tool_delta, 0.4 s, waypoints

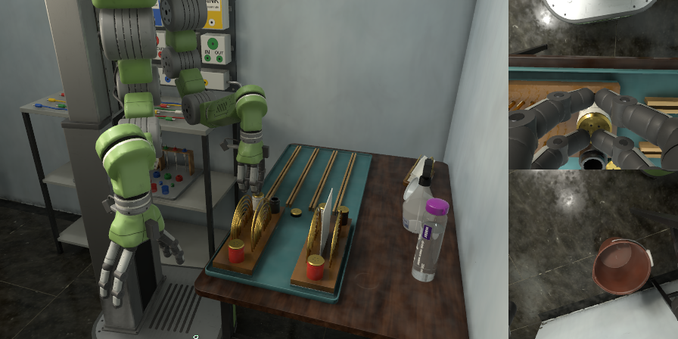R -210 544 644, 0 100 0, 61 0 79, 126, tips 18 -74 147, 18 74 147, -18 74 147, -18 -74 147. L -11 606 1087, 0 100 0, 33 0 94, 0, tips 19 8 146, 18 -7 147, -18 -9 146, -18 6 147. Base. Camera 698, 0 45 89, 100 1 0

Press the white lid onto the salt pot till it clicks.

R500500500i500500500m500500500 L500500504t500495499i500508498m500507498r500493497 B500500500
